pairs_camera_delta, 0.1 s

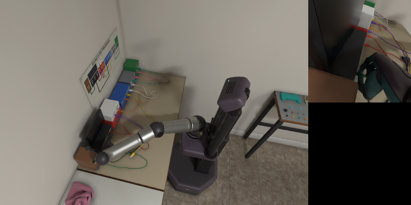R -335 326 1265, -33 51 80, 32 -74 60, 0, tips 15 38 105, 18 56 109, 6 45 63, -10 43 56, -22 42 51. Base. Camera 1220, 0 -63 -78

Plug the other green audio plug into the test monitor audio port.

position x=+0 y=+0 z=+0 rotation rx=+0.0 ry=-1.5 rz=-2.0 grip=+1 thumb thumb_x=+6 thumb_y=+22 thumb_z=-16 index index_x=+6 index_y=-24 index_z=-19 middle middle_x=+0 middle_y=+0 middle_z=+0 ring ring_x=+0 ring_y=+0 ring_z=+0 little little_x=+0 little_y=+0 little_z=+0 | base forward=+0 left=+0 turn_left=+0.0
